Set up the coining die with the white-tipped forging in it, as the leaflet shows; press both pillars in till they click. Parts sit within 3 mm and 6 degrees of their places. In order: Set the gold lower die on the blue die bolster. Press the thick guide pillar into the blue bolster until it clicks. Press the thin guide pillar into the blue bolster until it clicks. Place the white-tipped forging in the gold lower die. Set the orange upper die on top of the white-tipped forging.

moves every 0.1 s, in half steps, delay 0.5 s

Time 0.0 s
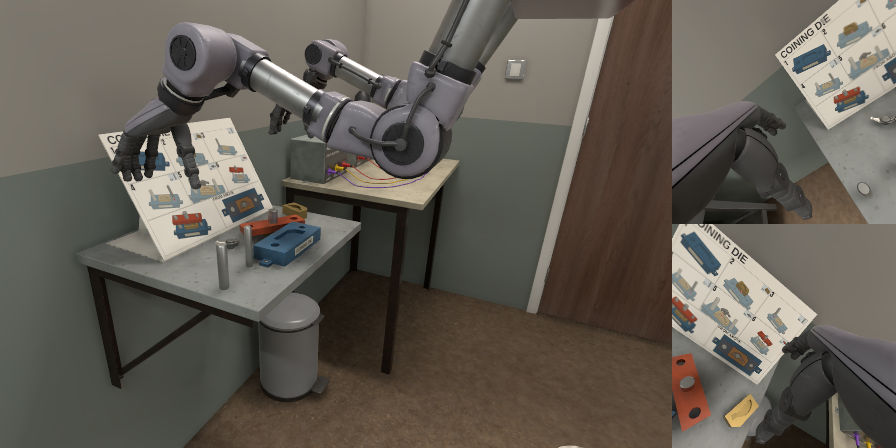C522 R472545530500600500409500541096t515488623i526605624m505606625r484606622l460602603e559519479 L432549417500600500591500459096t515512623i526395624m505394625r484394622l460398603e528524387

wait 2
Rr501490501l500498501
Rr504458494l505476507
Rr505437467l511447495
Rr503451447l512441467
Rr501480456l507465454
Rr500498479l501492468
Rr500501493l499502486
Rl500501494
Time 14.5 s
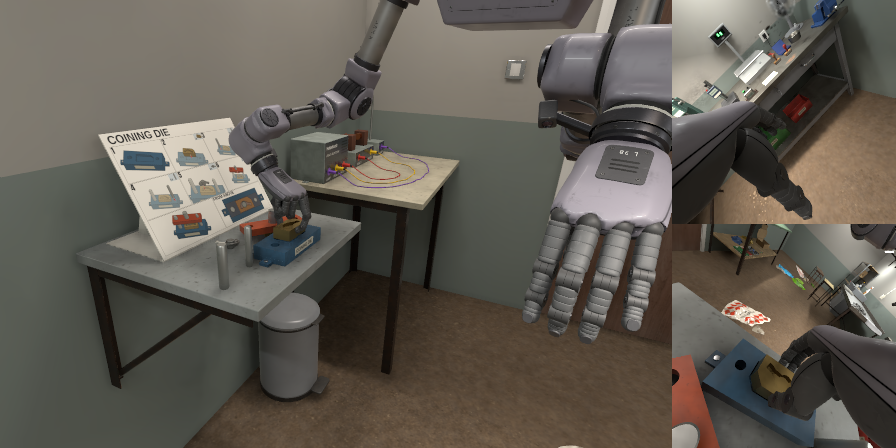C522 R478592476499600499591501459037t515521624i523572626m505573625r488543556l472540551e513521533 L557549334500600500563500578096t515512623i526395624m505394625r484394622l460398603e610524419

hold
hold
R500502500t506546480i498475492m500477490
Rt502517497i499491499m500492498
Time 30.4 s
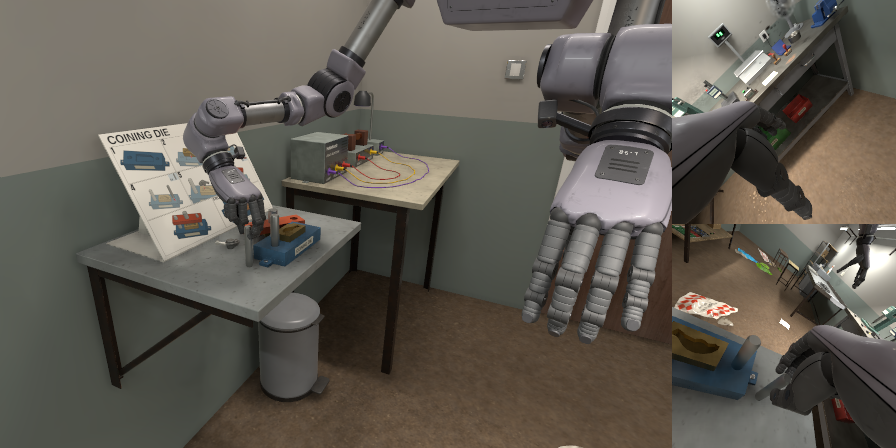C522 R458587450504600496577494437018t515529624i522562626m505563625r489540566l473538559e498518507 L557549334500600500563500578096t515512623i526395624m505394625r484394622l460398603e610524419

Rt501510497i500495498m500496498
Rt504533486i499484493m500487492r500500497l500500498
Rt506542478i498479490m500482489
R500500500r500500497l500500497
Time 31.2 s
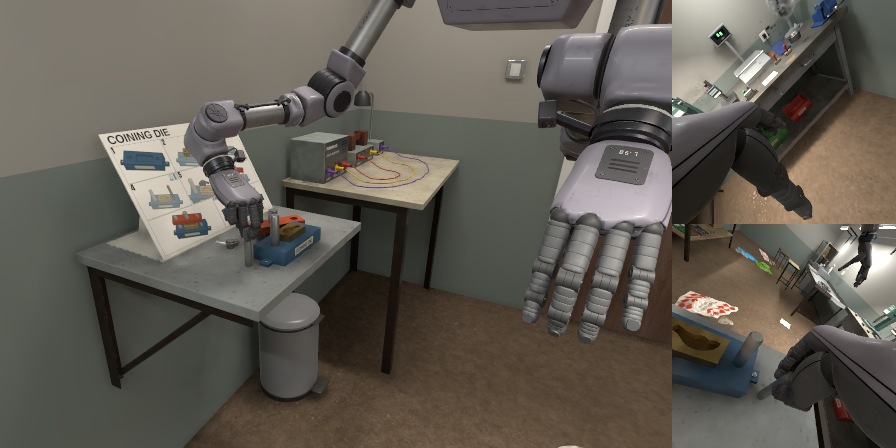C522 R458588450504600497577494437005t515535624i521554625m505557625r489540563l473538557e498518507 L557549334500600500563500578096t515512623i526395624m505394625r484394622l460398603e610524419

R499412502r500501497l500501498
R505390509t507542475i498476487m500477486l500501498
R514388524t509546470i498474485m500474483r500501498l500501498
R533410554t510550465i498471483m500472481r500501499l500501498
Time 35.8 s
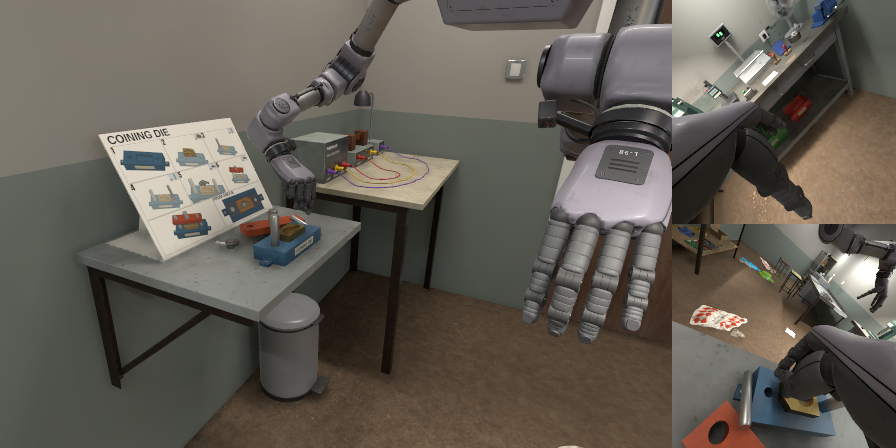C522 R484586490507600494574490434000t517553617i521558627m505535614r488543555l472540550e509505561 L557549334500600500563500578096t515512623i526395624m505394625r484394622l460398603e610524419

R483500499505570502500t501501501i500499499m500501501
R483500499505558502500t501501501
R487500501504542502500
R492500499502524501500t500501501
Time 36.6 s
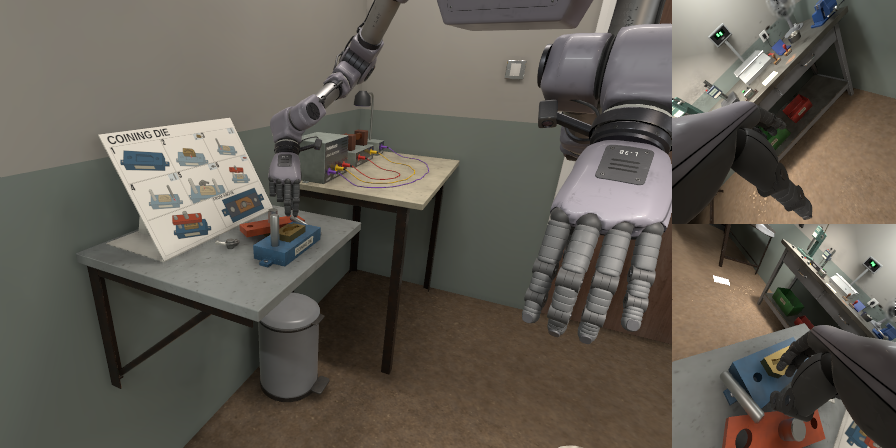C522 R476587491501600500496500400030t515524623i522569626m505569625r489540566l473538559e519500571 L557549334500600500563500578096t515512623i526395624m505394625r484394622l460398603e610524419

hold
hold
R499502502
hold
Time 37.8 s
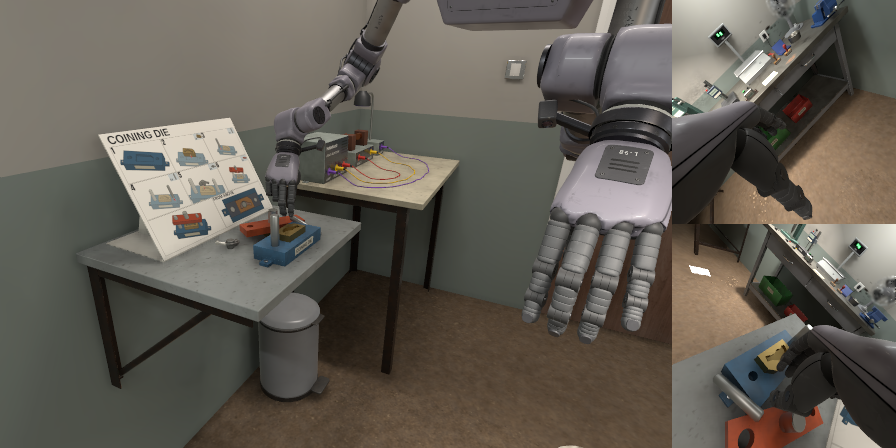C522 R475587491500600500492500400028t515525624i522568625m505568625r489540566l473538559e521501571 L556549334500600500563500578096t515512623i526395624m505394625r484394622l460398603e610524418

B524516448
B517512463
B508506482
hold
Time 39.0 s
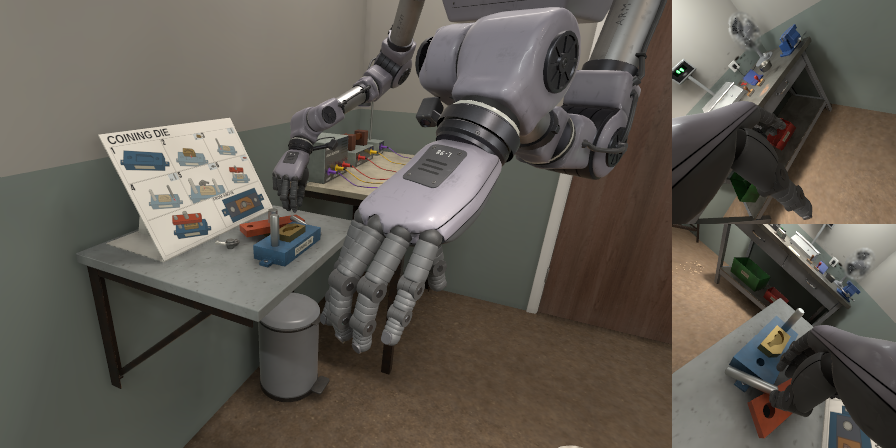C522 R478587500500600500467500406028t515525624i522568625m505568625r489540566l473538559e542501566 L516549327500600500581500559096t515512623i526395624m505394625r484394622l460398603e590524396

R504532502500508500500
R504528502500508500500
R504522506500508500500t500501500i500499500m500499500
R505510509500512500500i500499500m500500501
R507504514502516501500t502515496i499493498m500494498r500500499l500500499
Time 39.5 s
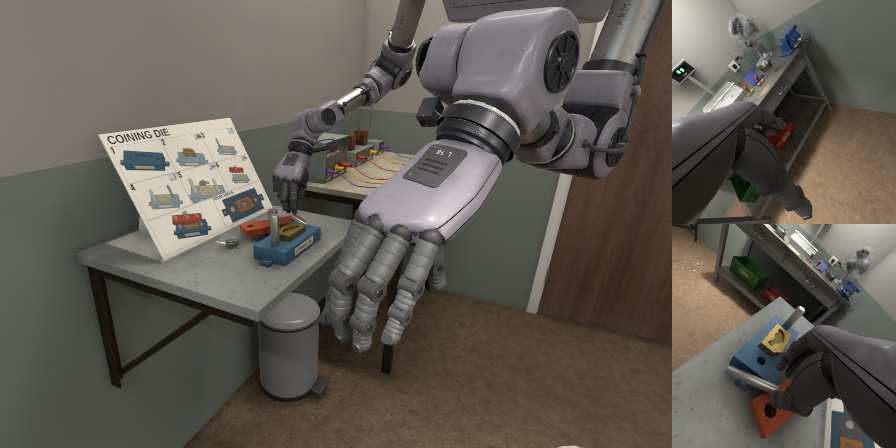C522 R478590500500600500465500406028t515525624i522568625m505568625r489540566l473538559e544504564 L516549327500600500581500559096t515512623i526395624m505394625r484394622l460398603e590524396

R508500512500516500500t504534486i499483494m500484493r500500497l500500497
R507500510500514500500t507546473i498476490m500476487
Rt504532481i499483493m500481490r500500497l500500498
R500502504t503525487i499485495m500482492r500500497l500500498
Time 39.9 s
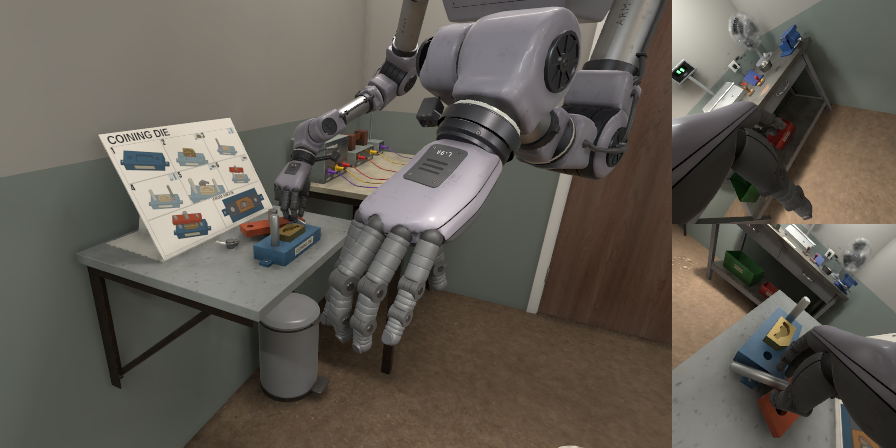C522 R479595501500600500459500409027t515526624i522568625m505567625r489540566l473538559e547506561 L516549327500600500581500559096t515512623i526395624m505394625r484394622l460398603e590524396

R500502504t502518492i499490497m500487495l500500498
Rt501511496i500494499m500491497r500500497l500500498
Rt500503499i500499500m500495498l500501498
Rt499495502i500503501m500499500r500501497l500501498
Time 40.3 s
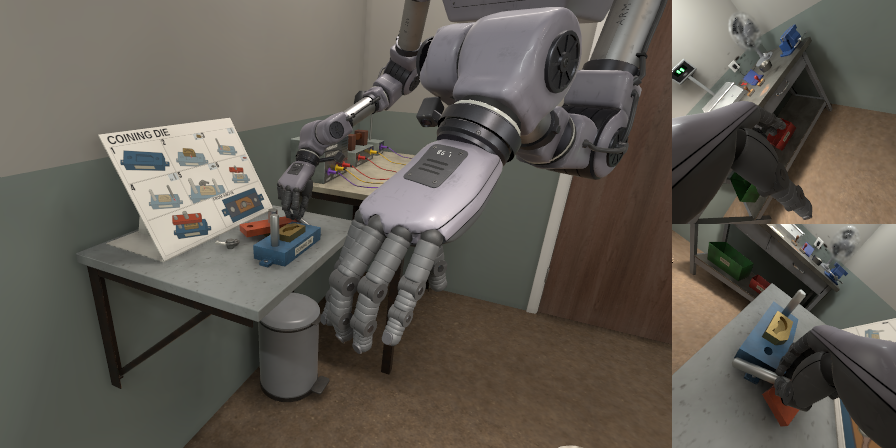C522 R481595503500600500450500414003t516542620i522559622m505562623r489540563l473538557e551505562 L516549327500600500581500559096t515512623i526395624m505394625r484394622l460398603e590524396

Rt498492502i500504501m500500501r500501497l500501498
Rt498492502i500504501m500501500r500501498
Rt499497502i500500501m500498500r500501500
Rt500500501i500499500m500499500r500501502l500500501
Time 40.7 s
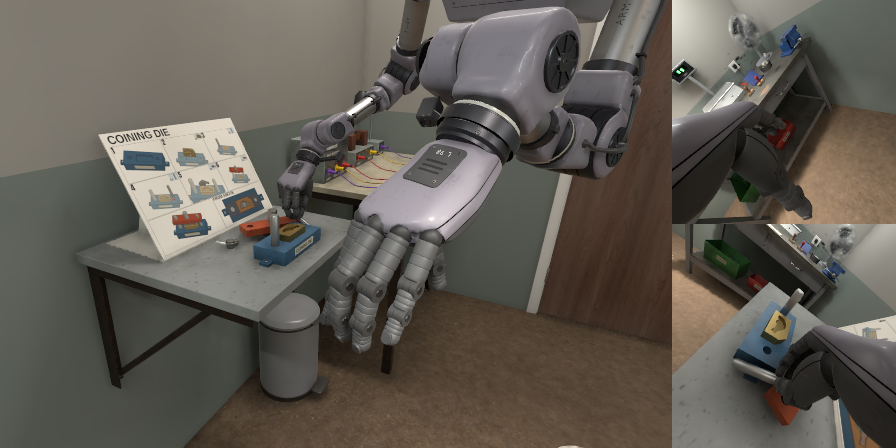C522 R480595503500600500449500414002t516542621i521558623m505562624r489540560l473538554e550505562 L516549327500600500581500559096t515512623i526395624m505394625r484394622l460398603e590524396

Rt501499500i500501500m500500501r500500503l500500502
R501498503t500495500i500504500m500503500r500499505l500499505
Rt500493501i501506501m500505501r500499506l500499505
Rr500499505l500499505
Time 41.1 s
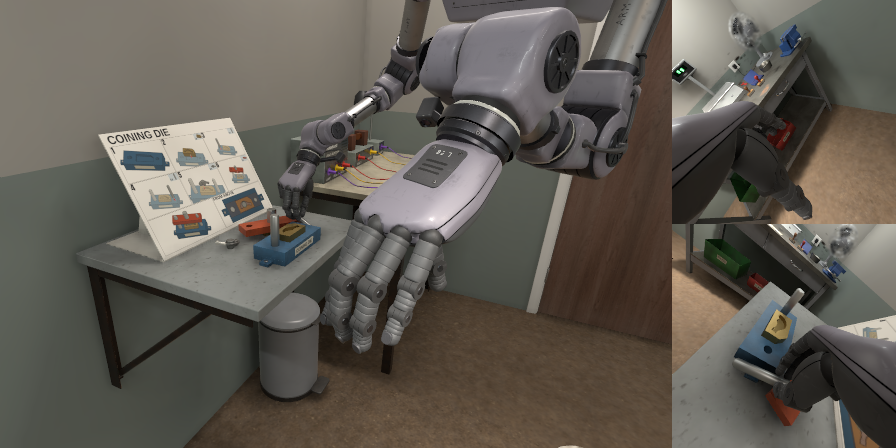C522 R481595503500600500449500414013t515534623i522562624m505562624r488541556l473539552e551505562 L516549327500600500581500559096t515512623i526395624m505394625r484394622l460398603e590524396

R502500501503504503500r500499504
R504502502506506507500m500501500
R508502501510510511500
R506502501511512514500
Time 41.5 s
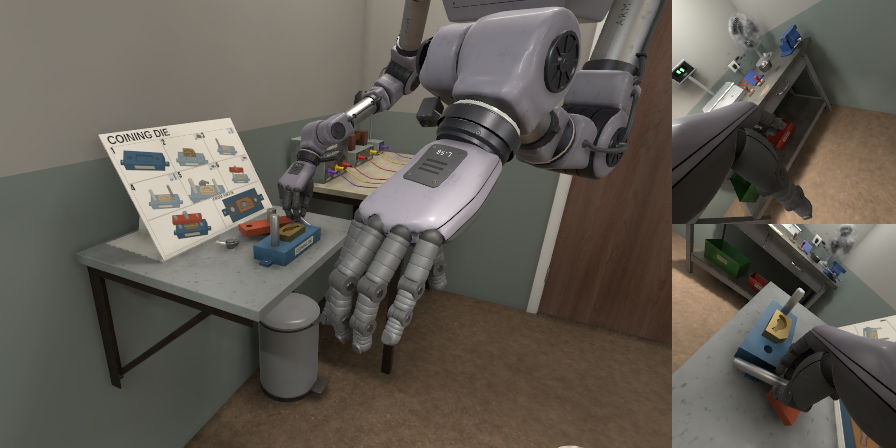C522 R481595504500600500450500414019t515530624i522565625m505564625r489541562l473538557e550505562 L516549327500600500581500559096t515512623i526395624m505394625r484394622l460398603e590524396

R505504498512512517500
R503504499515512515500
R503504499512510512500
R503504499509508509500
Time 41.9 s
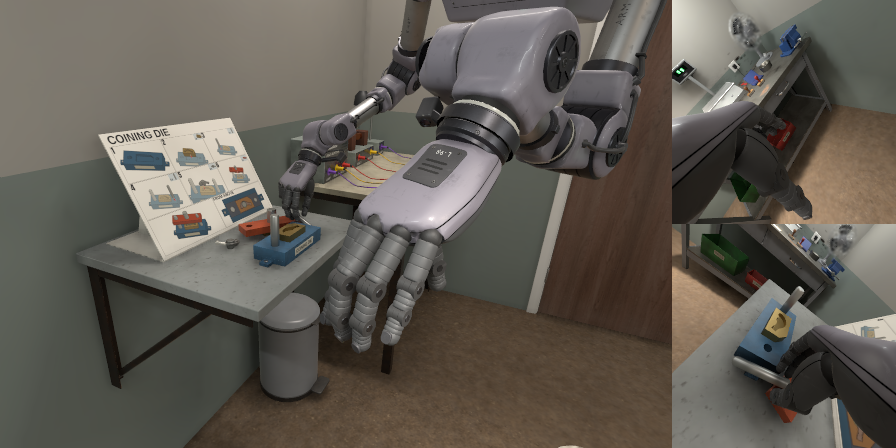C522 R481595504496600504446501416025t515527625i522567625m505567626r489540566l473538559e555506560 L516549327500600500581500559096t515512623i526395624m505394625r484394622l460398603e590524396

R502504501506504505500
hold
R500500500
hold
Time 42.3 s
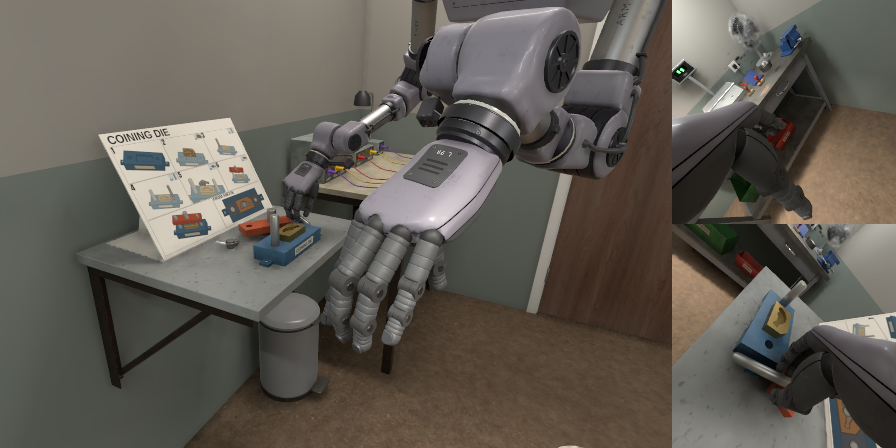C522 R482596504487598514439503421025t515527625i522567625m505567626r489540566l473538559e564510553 L516549327500600500581500559096t515512623i526395624m505394625r484394622l460398603e590524396

hold
hold
Rt500504500i500496500m500496500
R499502497t500506500i499494500m500494500
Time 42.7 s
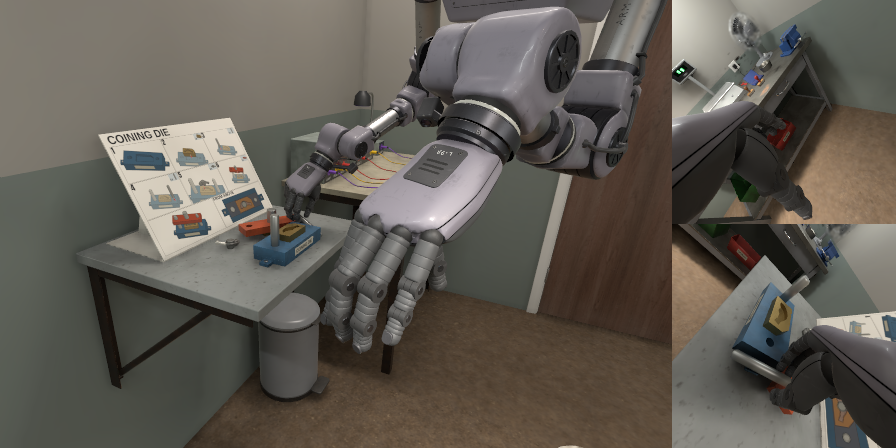C522 R482596505485597517437504422025t515527625i522567626m505567626r489540566l473538559e566511551 L516549327500600500581500559096t515512623i526395624m505394625r484394622l460398603e590524396

Rt500506500i499494500m500494500
R500502496t500505500i499494500m500494500
Rt500505500i499494500m500494500
Rt500504499i500497499m500498499
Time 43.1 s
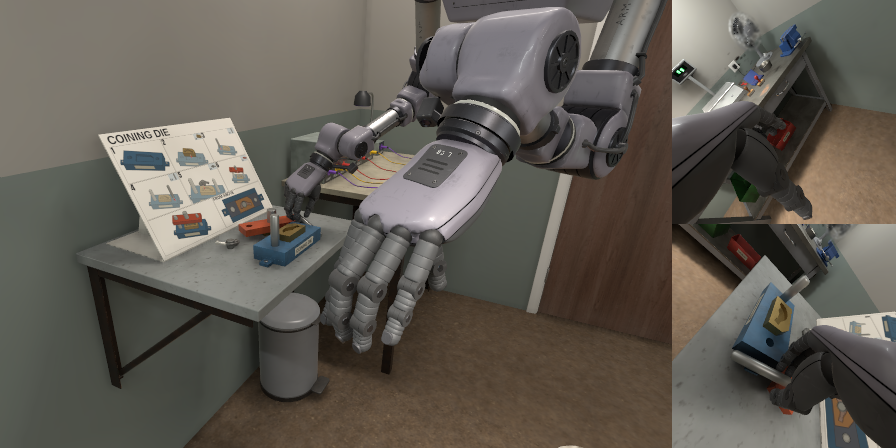C522 R482596505485597517437504422023t515528625i522566626m505566626r489540566l473538559e566511551 L516549327500600500581500559096t515512623i526395624m505394625r484394622l460398603e590524396

Rt501513495i500495497m500496497r500500498l500500498
Rt502520492i499492496m500493495r500500497
R498500499t502521492i499490496m500491496r500500497l500500497
Rr500500497
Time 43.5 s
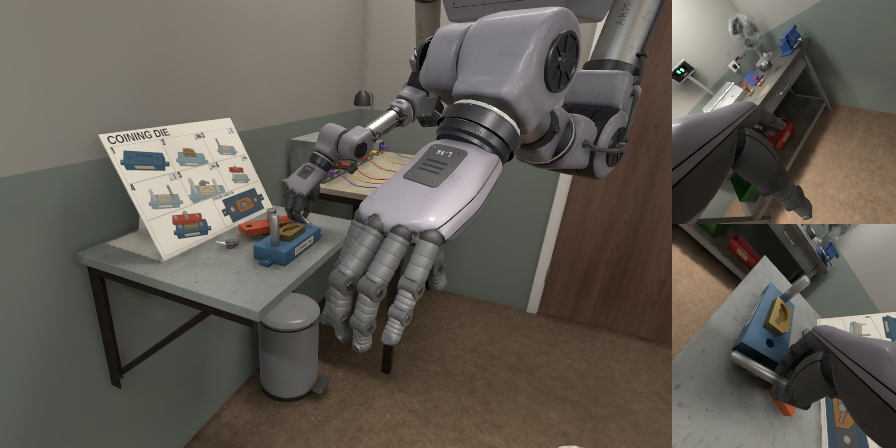C522 R482596504485597517437504422013t515532625i522560626m505560626r489540566l473538559e566512550 L516549327500600500581500559096t515512623i526395624m505394625r484394622l460398603e590524396

Rt503519493i499489496r500500497l500500498
Rr500500497l500500498
Rr500500497l500500498
hold
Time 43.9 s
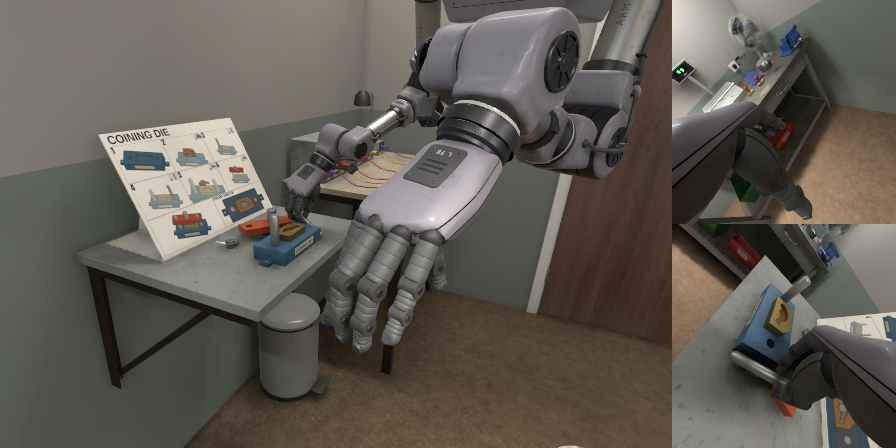C522 R482596504485597517437504422010t515535624i522560625m505560625r489540563l473538557e566512550 L516549327500600500581500559096t515512623i526395624m505394625r484394622l460398603e590524396

Rm500491496r500501497l500501498
R503496499503502503500
R503494497508502506500
R508492493516502509500r500501499l500501498
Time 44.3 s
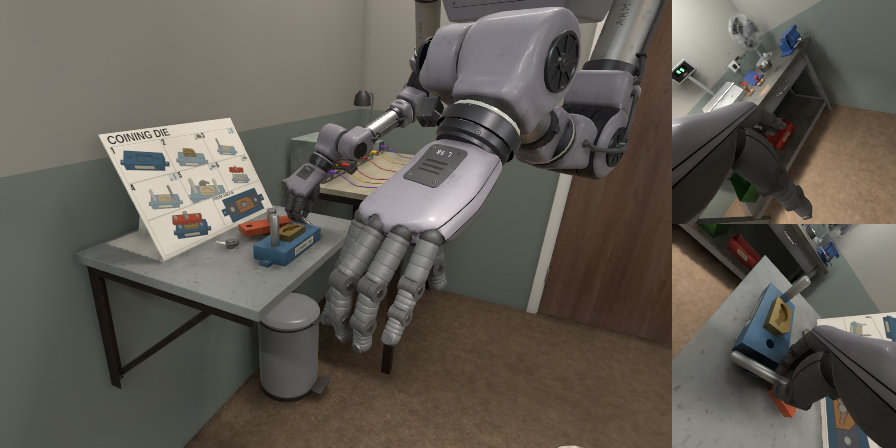C522 R482596504485597517437504422010t515534624i522560625m505560625r489540560l473538554e566512550 L516549327500600500581500559096t515512623i526395624m505394625r484394622l460398603e590524396

R509488491523504512500
R513488491524506515500
R513488491523506517500
R514488493523506517500
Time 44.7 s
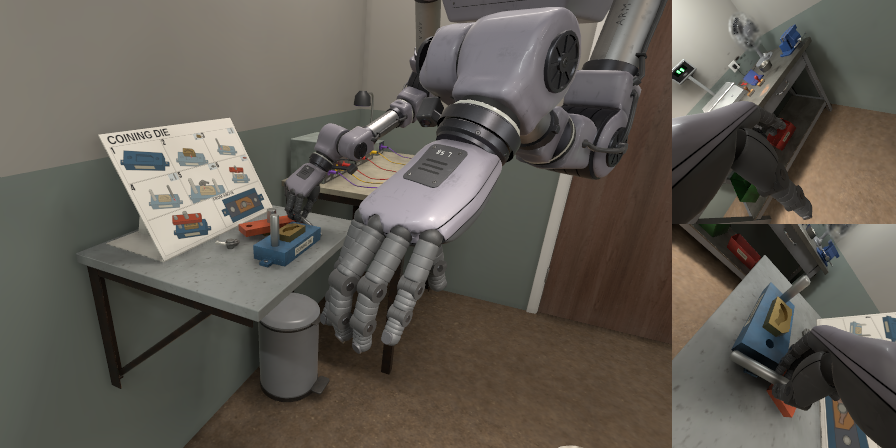C522 R482596504483597519437504423010t515534624i522560625m505560625r488541557l473539553e568512548 L516549327500600500581500559096t515512623i526395624m505394625r484394622l460398603e590524396

R514486493525506518500
R517488492522504519500
R517490492521504521500
R519490493521502522500
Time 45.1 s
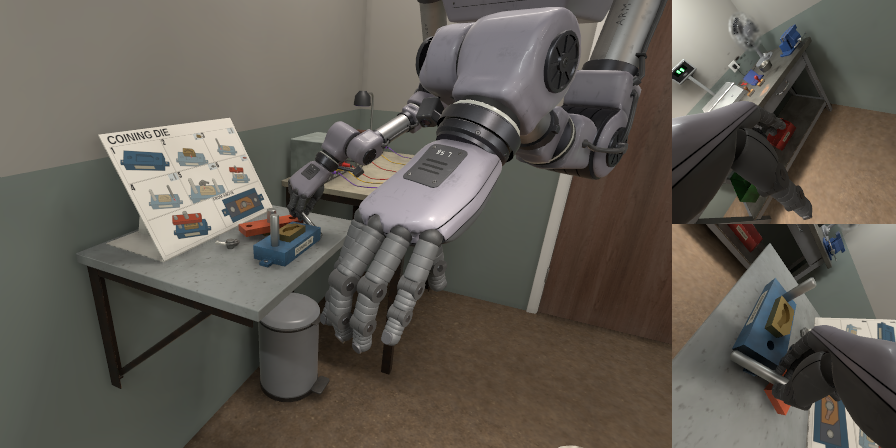C522 R484593502475590536433510426010t515534624i522560625m505560625r488542556l472539551e576515539 L516549327500600500581500559096t515512623i526395624m505394625r484394622l460398603e590524396

R519492493520500524500
R519492493519498526500
R519494493517496525500
R517494492515494524500
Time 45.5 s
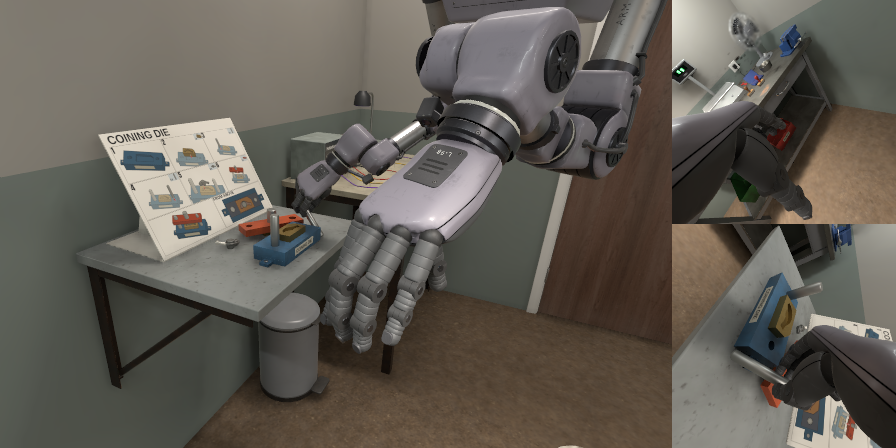C522 R486590501466580549429513430010t515534624i522560625m505560625r488542556l472539551e584515530 L516549327500600500581500559096t515512623i526395624m505394625r484394622l460398603e590524396

R515496491515492524500
R516496490515492526500
R515498491515490526500
R515500491515488524500
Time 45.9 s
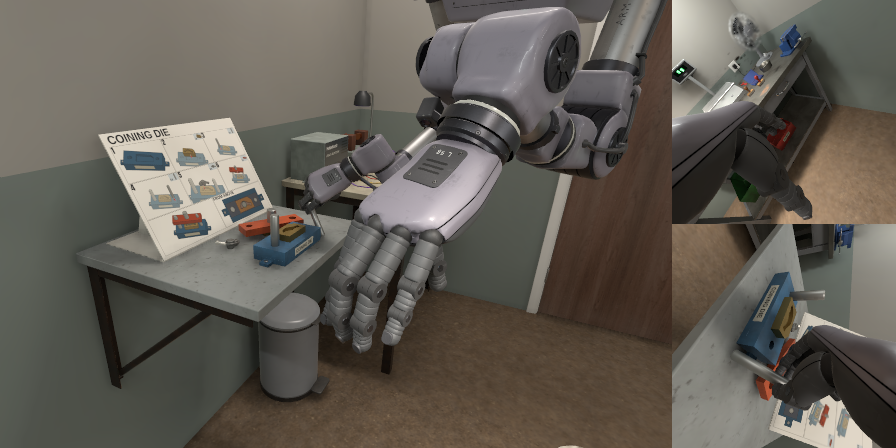C522 R490588500452563561427509432010t515534624i522560625m505559625r488542556l472539551e587514527 L516549327500600500581500559096t515512623i526395624m505394625r484394622l460398603e590524396

R512500492517488525500
R513502491515488524500
R513502491514488522500
R512502492513488519500
